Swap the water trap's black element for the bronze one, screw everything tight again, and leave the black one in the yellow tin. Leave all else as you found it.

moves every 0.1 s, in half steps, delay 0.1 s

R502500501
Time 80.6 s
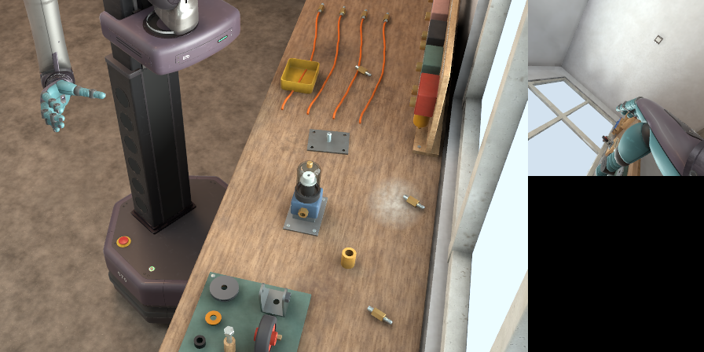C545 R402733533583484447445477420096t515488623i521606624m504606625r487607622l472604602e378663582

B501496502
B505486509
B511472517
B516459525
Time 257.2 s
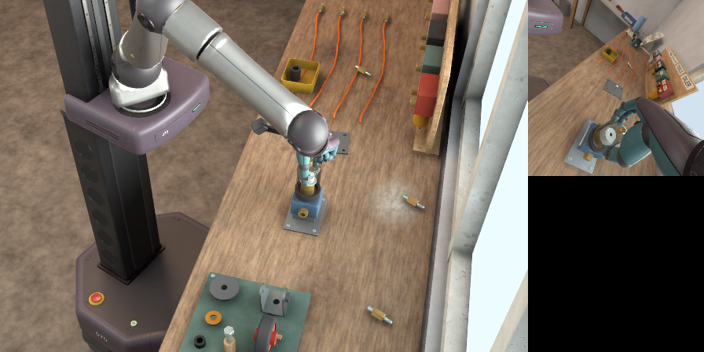C545 R525759513499600500548501587044t514516624i523574625m506575625r491540561l479540555e449663530

R498498499500644498500t503528494i499488498m500486496l500500498
R498498499500640498500t502525495i499489498m500487496r499501498l500501498
R496498499500634498500t502522496i499490499m500488497
R496498499500618498500t502521496i499491498l500501499
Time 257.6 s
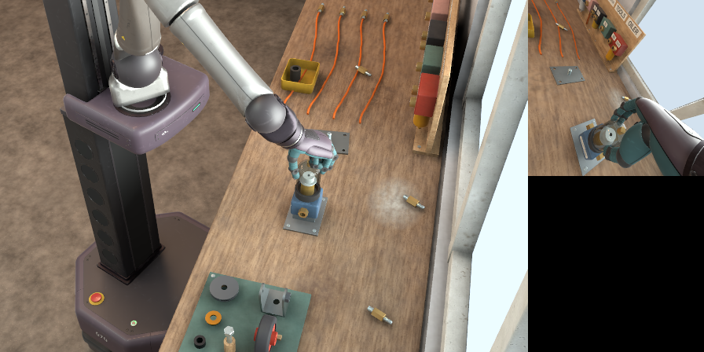C545 R526759513499600500595501531044t514516624i524575625m506575626r491540558l479540553e443655543

R496498499498598500500t503519497m499488497r500501499l500501499
R496500501498580500500i498489498m499487496
R496500501498568500500t502521496i498488498m499486496r500501499l500501499
R496500501500560500500t502525494i498486497m500484495r500502499
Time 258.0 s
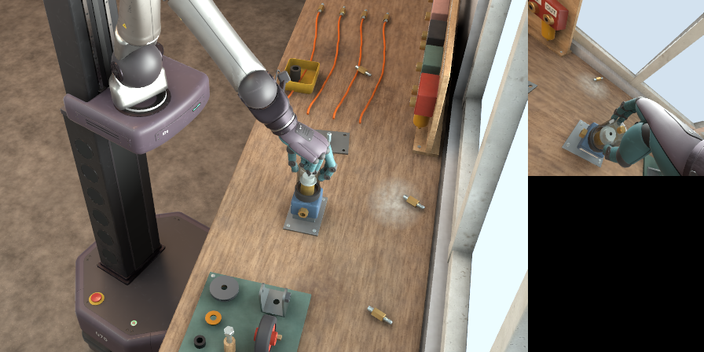C545 R526759513499600501595501469045t515516624i524576625m506576626r490541557l478541551e443651557

R496500501500556500500t502527494i498485497m500483495e533500566
R496500501500556502500t502528493i498484497
R496500501499558502500e542508572
R496500501499560502500m499483494e544512572
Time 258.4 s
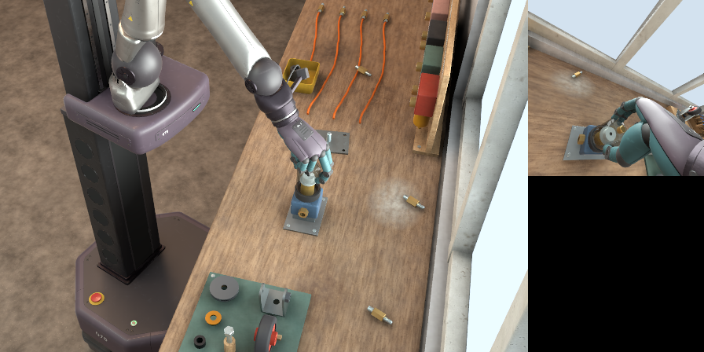C545 R526760513500600501578500437044t516517624i524576625m507576626r490543556l478542551e448651568

R496500501499568502500
R496500501499580502500t501526494
R496498501499592504500t501525494i499485497m500484495e576540591
R496498501499610504500
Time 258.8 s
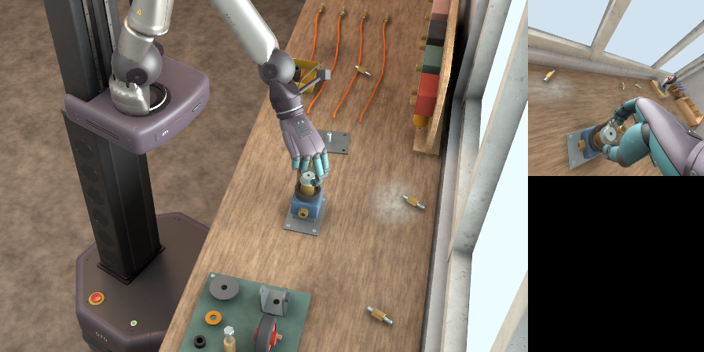C545 R526760513501600502548501412044t516517624i524576625m506576625r490543556l478542551e456653581

R496498501499628504500
R496498501499640504500t501524495i498486498m499485496e615584556
R497498503499644502500t501524495i498487498
R494500501500644502500
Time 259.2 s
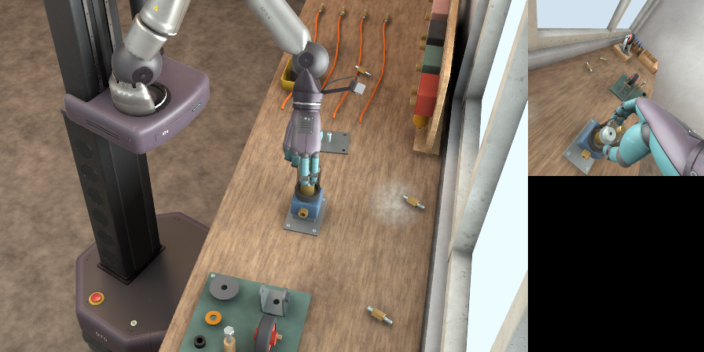C545 R525759513501600501479501402044t515516624i525575625m507576625r490543556l478542551e473664594

R495500503500644502500t501523495
R495500503502644501500
R497500503502640501500
R497498503502616501500t501522496i498488498m499487497
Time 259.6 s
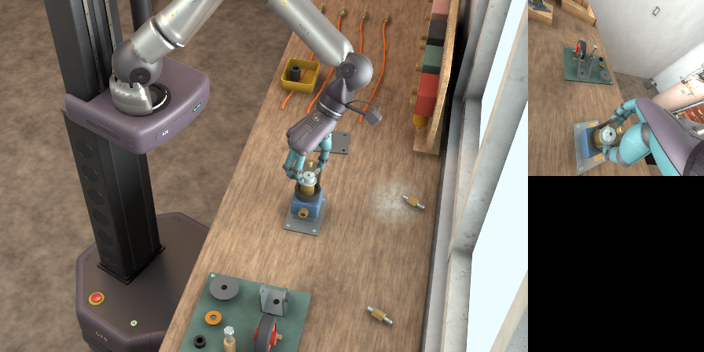C545 R525760513501600499408501461045t516516624i524575626m507576626r490543556l478542551e494683588

R497498503502586501500
R497498503502548500500m499487496
R497498503502522500500
hold
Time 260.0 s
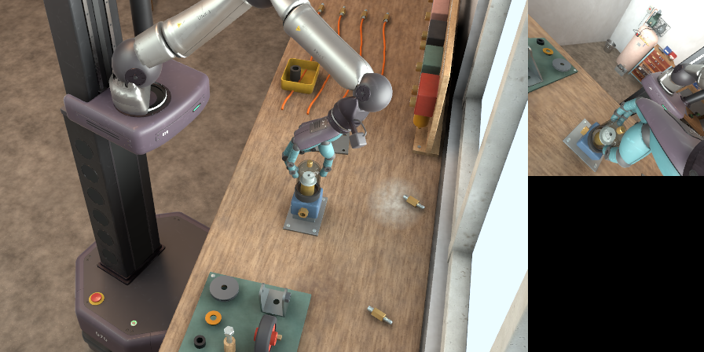C545 R525760513500600500400500507045t516516624i524575626m506575626r490543556l478542551e499687580

hold
Rt499524495
Rt499518497i499491498m500490497
R497500503500494500500t500506499i500497499m500497499
R497498503500488500500t500499500i500501500m500501500
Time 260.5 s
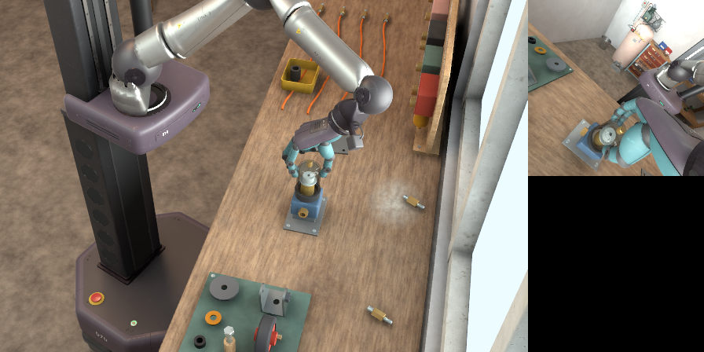C545 R525760513500600500401500511045t516515624i524575625m506575626r490543556l478542551e499688580

R497498503500476500500t500497500i500503500m500503500
R498498500500458500500t499495500i500505500m500505500
R498500499500424498500t498495500i499507500m500507500r500498504l500498504
R498498499500388498500t499498500i499505500m500504500r500499504l500499503
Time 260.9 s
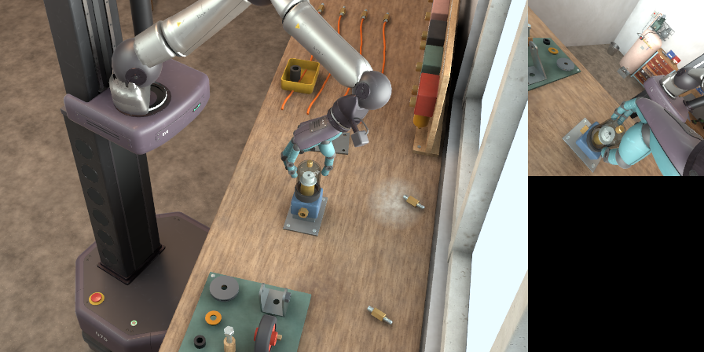C545 R525760513500600500400500495053t516511624i524579625m506579626r490543556l478542551e498686582

R496498499500364500500t499501500i500502500r500498507l501498506
R496496501498354500500l500500503
R498498499498352500500i500499500r500500504l500500503
R498498499498352500500r500500502l500500502
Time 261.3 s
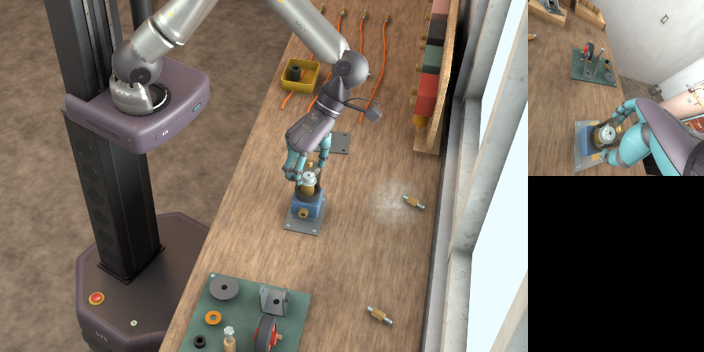C545 R525760513501600501432501427057t515511624i524583625m506582626r490540563l478540557e487676593

R498498499498352500500r500500502
R498500500498356500500
R499500502498368499500r500500501l500500501
R499500502500386498500
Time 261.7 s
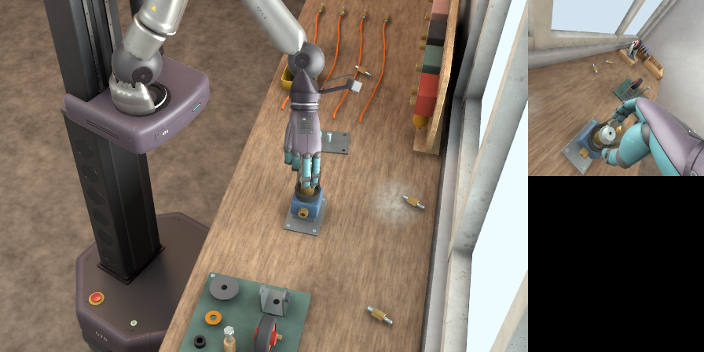C545 R525760513499600501519501402057t515511624i524582625m506582626r490541565l478540558e464658589

R499498502500402498500
R498496500500418498500l501499501
R498494500498432499500e445480427
R496494499500440498500e455486435
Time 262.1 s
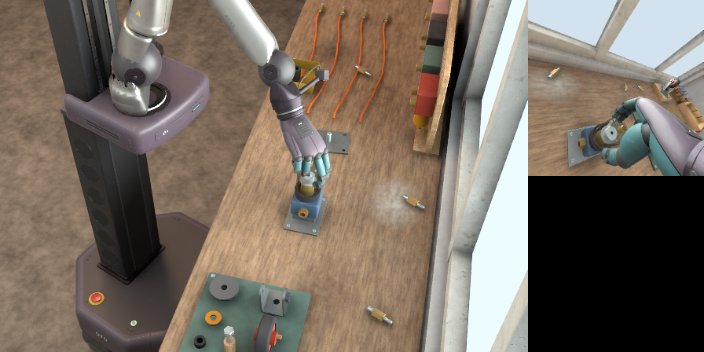C545 R525760513499600501565501424057t515511624i524582625m506582626r490541566l479539560e452652574

R496496501500444498500
R496498499500444498500e461496433
R498498499500444498500
R498498499500442500500e470504437
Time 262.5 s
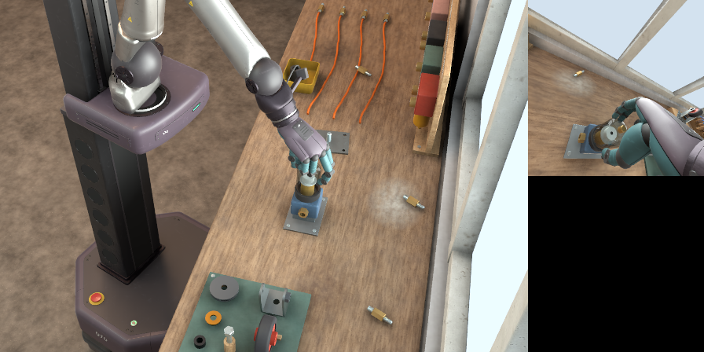C545 R525760513499600501584501446057t515511624i524582625m506582626r490541566l479539560e447651566

R498498499500436500500
R498498500500428500500
R498498500500410498500
R498496500500392498500
